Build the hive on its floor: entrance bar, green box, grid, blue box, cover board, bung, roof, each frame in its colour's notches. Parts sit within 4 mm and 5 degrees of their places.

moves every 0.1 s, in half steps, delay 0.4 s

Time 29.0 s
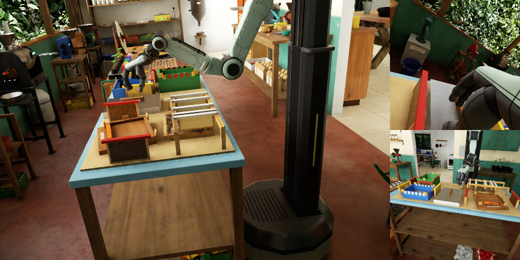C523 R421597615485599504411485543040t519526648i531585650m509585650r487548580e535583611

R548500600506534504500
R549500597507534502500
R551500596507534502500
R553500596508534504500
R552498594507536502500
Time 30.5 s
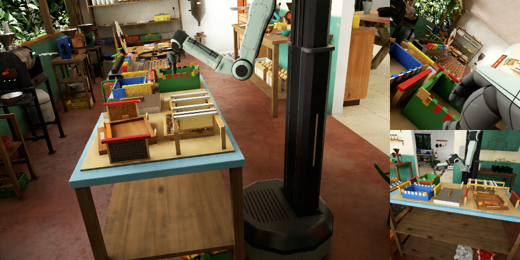C523 R463595693493595532483468593040t519526648i531585650m509585650r487548580e550588624

hold
R499518498
R501538497500498500500
R502548499
R500548500
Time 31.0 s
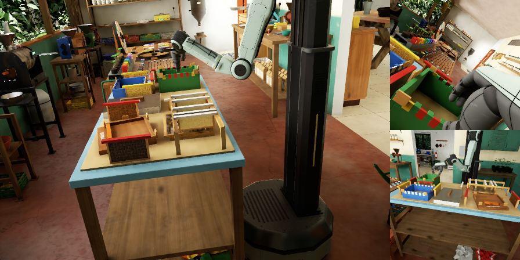C523 R467595700496594534492466594040t519526648i531585650m509585650r487548580e549588625

R500550500
R500550500
R500544500
R500536500
R500522500500500500500
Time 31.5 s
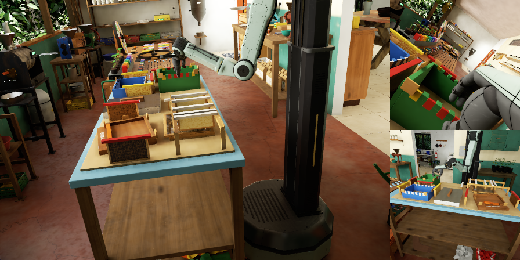C523 R467603699496594534491466593040t519526648i531585650m509585650r487548580e553589624

hold
Rt500503500i500496500m499497500
Rt500505500i500495500m499495500
Ri500495500
Rt500504500i500494500m500496500
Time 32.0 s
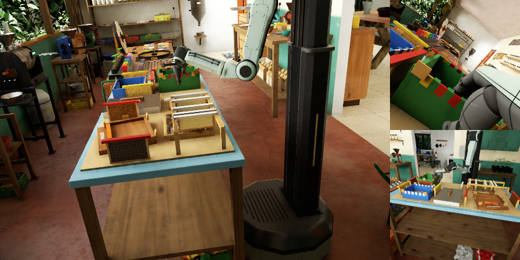C523 R467614700497594535491465593040t519526648i531585650m509585650r487549579e555589623

Rt500503500i500494500m500496500
Rt500503500i500494500m500496500
Rt500503500i500494500m500496500
Rt500504500i500494500m500496500
Rt500504500i500494500m500496500
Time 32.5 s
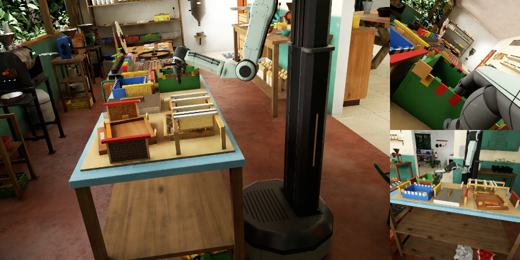C523 R467614700497594535490465593029t520531648i531579650m508580650r487549579e555589623

Rt500504500i499499499m500496500
Rt500504500i499500499m500496500
Rt500504500m501500500
Rt500504500m500501500
Rt500504500
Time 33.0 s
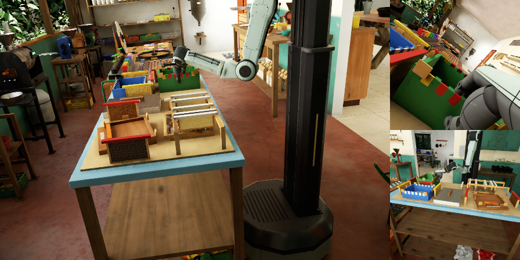C523 R467614700497594535490465593017t520536648i532572651m508574650r487549579e555589623

Rt500504500
Rt499501500
Rt501510497i499493498m500494498r500500499
Rt502521492i498487496m500488495r500500497
Rt504530487i497483494m499484493r500500497
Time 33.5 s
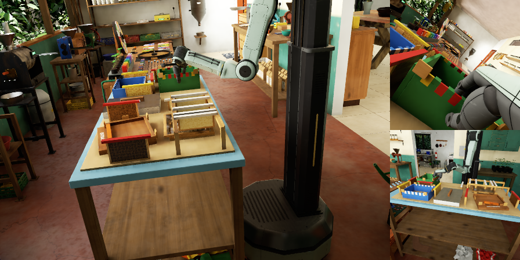C523 R467614700497594535490465593012t520542649i531573650m508574650r487549579e555589623

Rt503529487r500500497
Rt503529487i497483494m499485493r500500497
Rr500500497
Rr500501497
Rr500501497
hold
R501496497t503527488i498482493r500501497
R501474497
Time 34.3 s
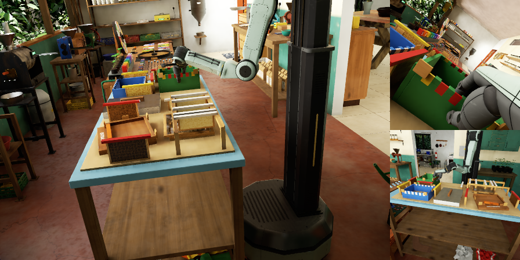C523 R467614700497594534491465593006t520546648i530572650m509572650r486550574e555589623

R499444498
R500420500t503528488i497483493r500500498
R500404500
R500392500
R495398487502496499500t505528488m498482491
R488416468502488499500
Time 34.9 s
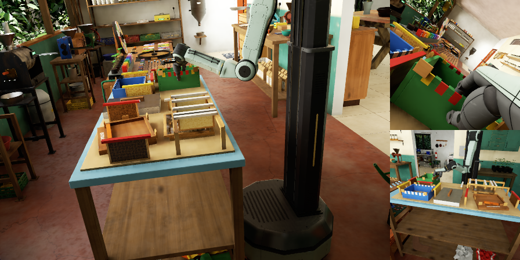C523 R467611699497594534491466594007t520546648i531572650m509572650r486552570e554589624

R479442444503478501500
R472468421503470501500
R469484407502466499500
R469490405503464501500
R469492405503464501500
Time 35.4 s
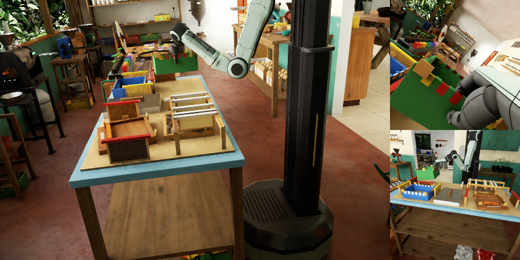C523 R466584696496594533487467593007t519546648i530572650m509573651r486552568e545586626

R471494406501464502500
R474496403501464502500
R476498402501464502500
R476498400501464502500
R476498400501464502500
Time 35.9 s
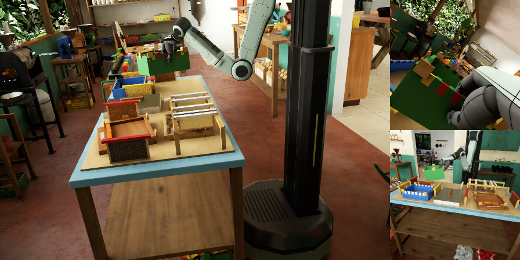C523 R457579672486594530458467585007t519546648i530572650m508573651r486552568e549588620

R478496401501464502500
R480496401499464503500
R482496400499464503500t506527488m498482490
R484496399501464502500
R486498399501464502500
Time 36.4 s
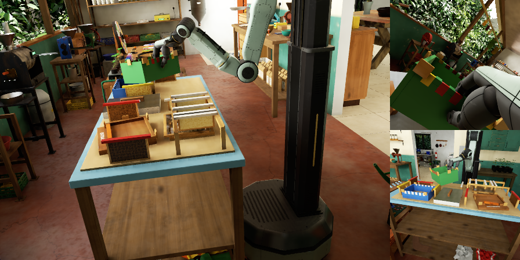C523 R450579645477595523433467566007t519546648i530572650m508573651r486552568e553589615

R486498399499464503500
R487496398499464503500
R490496399499462503500
R492496398499462503500
R492496398499464503500
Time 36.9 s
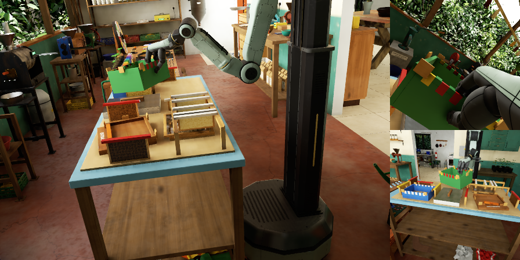C523 R444579617472595515414468540007t519546647i530572650m507572650r486552568e554589612

R494496398499464503500
R496498399499464503500
R496500399499464503500
R499510400497464503500
R501528412497468503500
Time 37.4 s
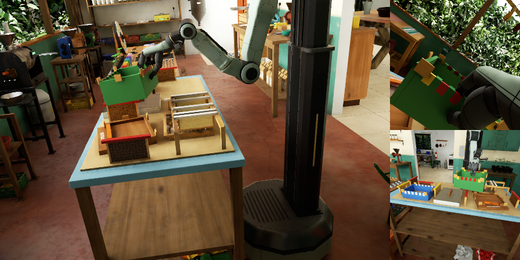C523 R441579589469595504405469509007t519546647i530572650m507572650r486552568e552589608

R502548431497474503500
R500556455498484501500
R501550480
R501534497497498503500
hold
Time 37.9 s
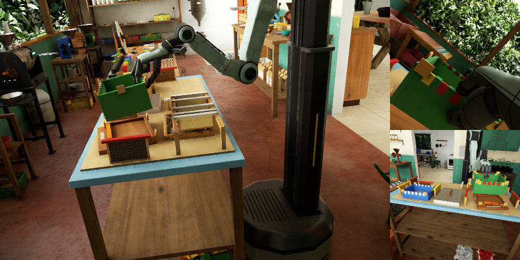C523 R441582562470595494407469478007t519546647i530572650m507572650r486552568e549588604

hold
R501496502
R501498502500500504500
hold
hold
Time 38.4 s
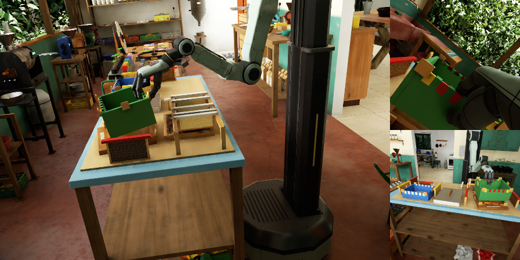C523 R441594555471595491409470471007t520546647i530572650m507572650r486552568e553589605

hold
hold
R500494500498500505500
hold
R503496501499500503500t505527489
R503496501
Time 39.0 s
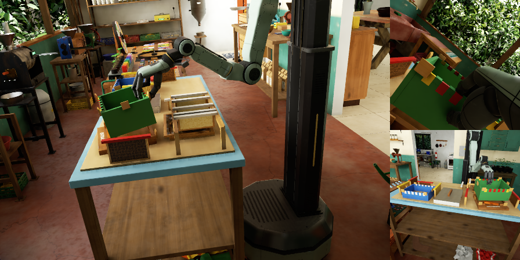C523 R441594556470595491409469471007t520546647i530572650m507572650r486552568e553589605

hold
hold
R504500500500502504500
R506504500500504506500
R508508499499504509500
R508510499499502509500
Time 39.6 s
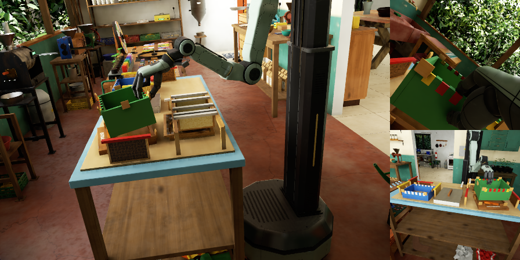C523 R441593556470595490410468471007t519545648i530572650m507572650r486552568e554589605

R506516500
R502520499
R493514498
R489504498
R489502498
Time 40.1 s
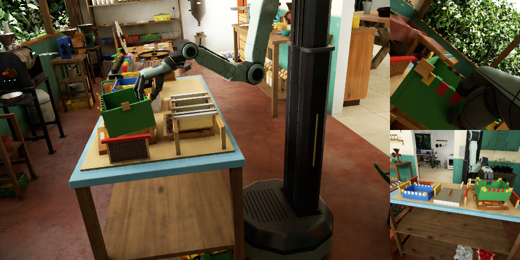C523 R442596555466594492410465473007t519545648i530572650m507572650r486552568e557590606

R493504498498500505500
R500512500496500508500
R505518502497500510500
R507520502497500510500
R509518501497500510500
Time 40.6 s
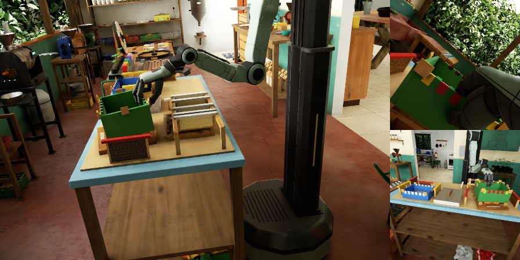C523 R440599555466594492410465473007t519545648i530572650m507572650r486552568e557590606

R510516503497500510500
R508516504t503521493i498487496m500487494
R505508502t501507498i500496499m500496498
Rt500499500i500501500m500501500
hold
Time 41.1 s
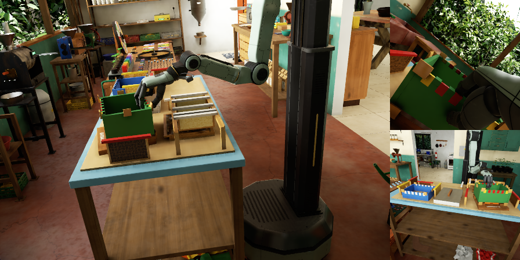C523 R441604555460591490413458474007t519545648i530571650m507571650r486552568e563591609

Rt500499500
Rt500499500i500500499m500500499
Rt500497500i500502500m500502500
Rt500491500i500507500m500507500r500498503
Rt500487500i500511499m501511499r500498505
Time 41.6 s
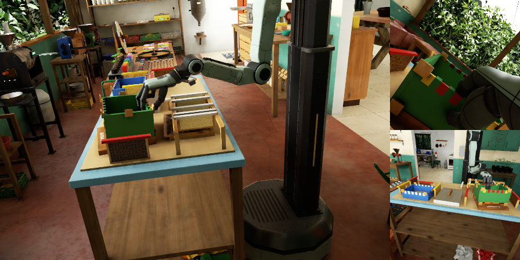C523 R442606555457590489414456474011t519544648i530573650m507574650r486552568e565591610

Rt500488501i500510500m501510500r500497510
Ri500505500m501505500r500499508
Rr500500508
Rm500499500r500500508
Rt501499500r500499507
hold
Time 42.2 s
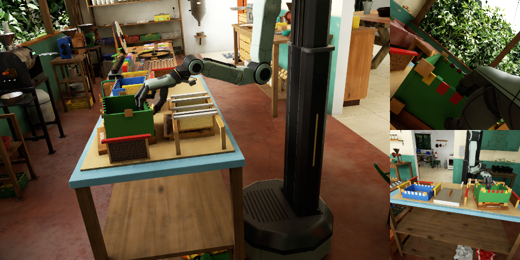C523 R442606555457590489414456474033t519531648i530584649m508584649r486550573e566591610

Rr500500503
R497504499r500500501
hold
R489504498r500501500
R482502498t500503500i500499500m500499500r500501497
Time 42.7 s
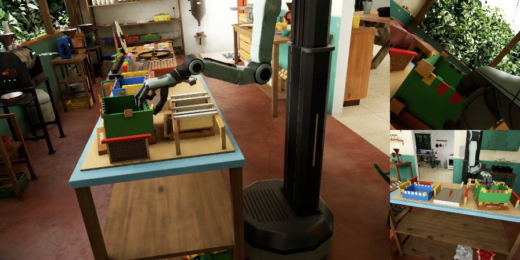C523 R442606556457590489414456474038t520528649i530585650m508585650r487548584e566591610

Rt500506500i500496500m500495500r500501497
Ri500496500
R496504500t500505500i500495500m500495500
R498504501498500501500t500505500i500495500m500495500
Rt500505500i500495500m500495500
Rt500504500i500495500m500495500
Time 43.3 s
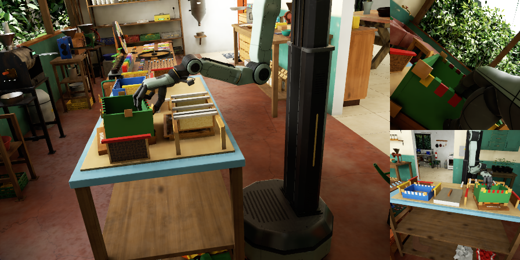C523 R440605555457590490414456474032t520531649i530583650m508582650r487548580e564591610

R497504499499500498500t500505500i500495500m500495500
Rt500505500i500495500m500495500
Rt499500500i500495500m500495500
Ri500495500m500495500
Ri500495500m500495500
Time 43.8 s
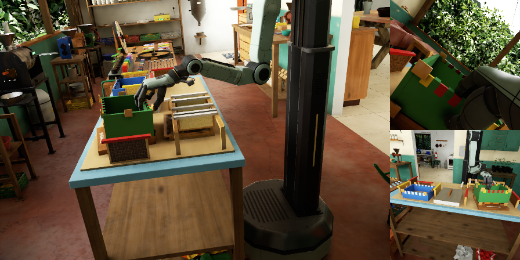C523 R440605555456589489414455475018t520538649i530575650m508574650r487549579e564591610

Rt500500499i500495500m500501500
R498504501t500504499i500499500m500499499
Rt501516496i499495498m500493497r500500499
Rt503527491i498489495m499487494r500500497
Rt504534486i497484493m499484492
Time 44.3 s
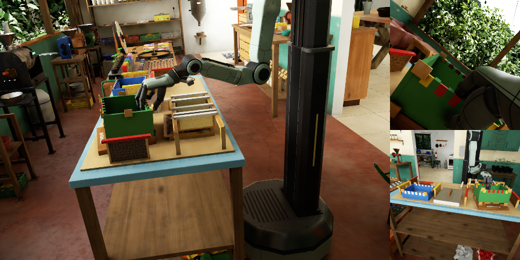C523 R440605555457589489414455475012t519538649i530569650m508569651r487548579e564591610

Rr500500497
Rm499484492r500500497
Ri497484493r500500497
Rr500500497
Rr500501497
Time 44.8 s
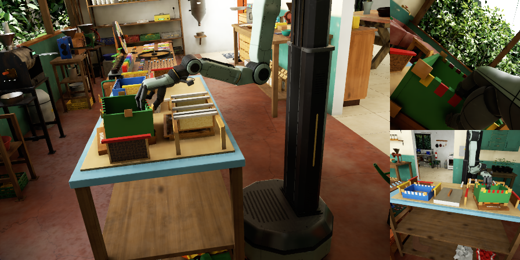C523 R440606555457590489414456475007t520541648i531567650m508568650r487549576e564591610

R502498499
R504494500r500501497
R504492500
Rt504531487r500501497
hold
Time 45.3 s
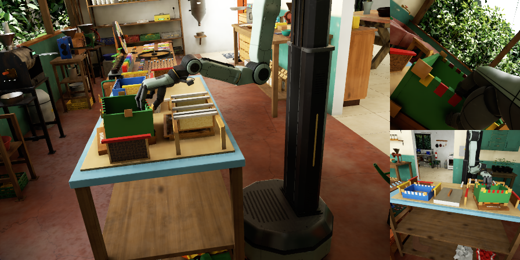C523 R440606555457590489414456475007t520542648i531567650m509568650r487549572e564591610

hold
R500498500500500500500
R498498501499500498500
R497498499499500496500
R497498499499500496500
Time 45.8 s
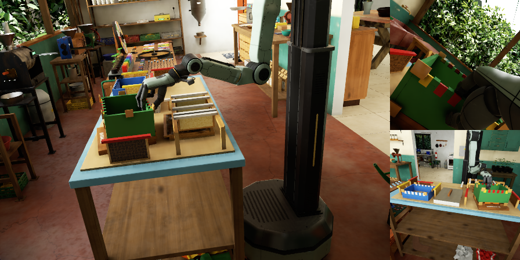C523 R441605556457590489414456475007t520541648i531567650m510568650r487551568e564591610

R497498499499500496500
R497498499500502496500
R499500498
R500504500499500498500t503524491i497488495m498487494r500501500
Rt501508498i499496499m499496498
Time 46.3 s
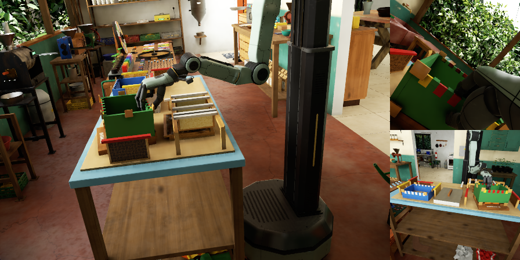C523 R440605555460591489412459475007t520541648i531567650m510568650r487551568e563591609

R500500500t500499500i500501500m500501500r500499500
Rr500499500
Ri500501500m500501500
Rt500500499i500501500
Rt500498500i500503500m500503500
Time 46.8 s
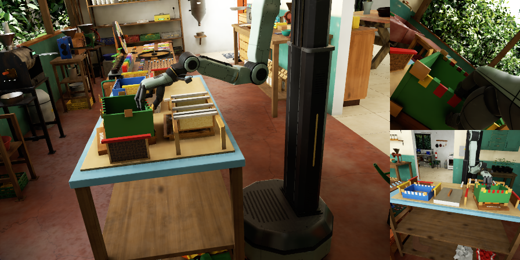C523 R440605555462592490411461475009t520540649i531568650m509569650r487551568e561591608

Rt500494499i500508499m500508499r500499502
Rt500491500i500510499m499511499r500499506
Rt500490500i500511500m499511500r500499506
Ri500509501m499508501r500499511
Rr500499508
Rm500502500r500500503
Rr500500502
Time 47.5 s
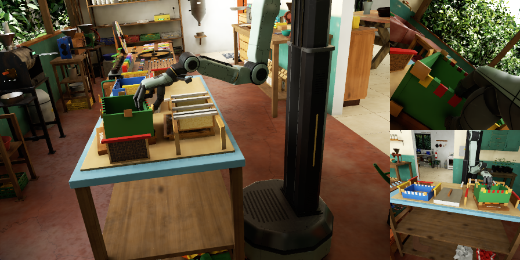C523 R440605555462592490411461475020t519536648i531574649m509575650r487550569e561591608

hold
Rr500500502
Rr500500502
hold
hold
hold
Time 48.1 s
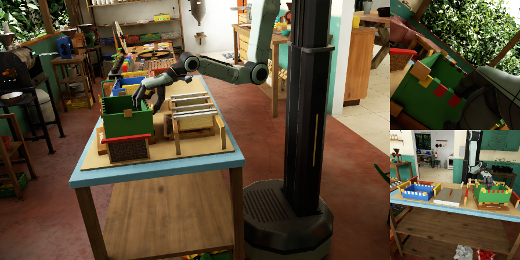C523 R440605555462592490411461475039t519527648i531585650m508585650r487548580e561591608

R496502501i500497500m500498500r500501501
Rt500504501i500494500m500495500r500501500
Ri500494500m500495500
Rt500504500i500494500m500495500
Rt500505500i500494500m500495500
Rt500505500i500494500m500495500
Rt500505500i500494500m500495500
Rt500505500i500494500m500495500
Rt500505500i500494500m500495500
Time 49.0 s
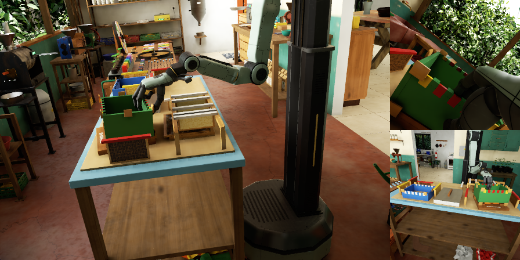C523 R440605555462592490411461475029t519531649i531578650m508580650r487549579e561591608

Rt500505500i500493500m500495500
Rt500505500i499498500m500494500
Rt500501500i499499499m500497500
Rt501512496i498491497m499495497r500500499
Rt502524491i497485494m499490494r500500496
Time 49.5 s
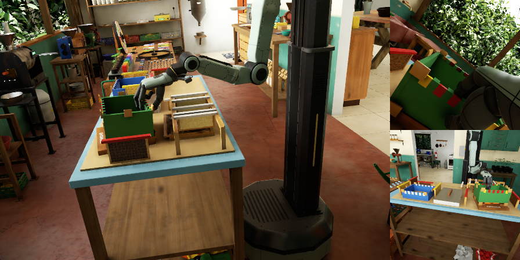C523 R440605555462592490411461475013t520538649i531569651m508572650r487549579e561590608

Rt504533486i496481493m499485492
Ri496482492r500500497
Ri497481493r500500497
Ri497481492r500500497
Rt503531487r500500497
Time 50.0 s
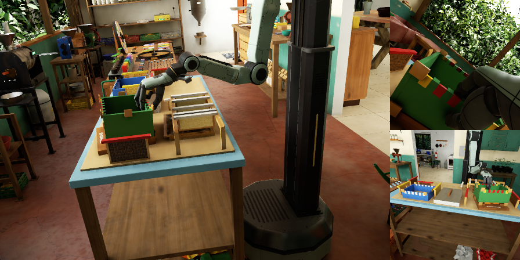C523 R440605555462592490411461475008t520541649i531567651m508568650r487549578e561590608

Rr500501497
R499490498
R499476498r500501497
R499464498
R502458499m497485492r500501497
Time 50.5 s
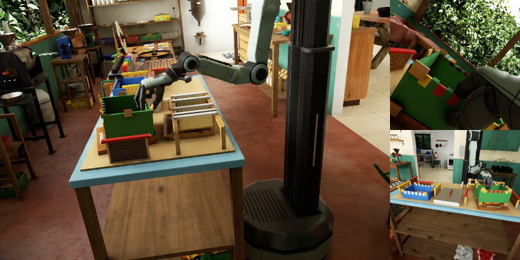C523 R440605556463592490411461475006t520542648i533567651m510568650r487549573e561590608

R503446501
R501440502
R500442500
R500456500t507531487i495483493m499482490r500501500
R500476500
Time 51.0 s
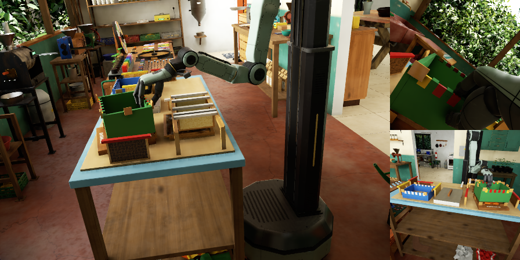C523 R440600555463593490411462475007t519542648i532566651m509569650r487550569e559590607

hold
R503496501
hold
R502496506
R505490526498500505500t508531487
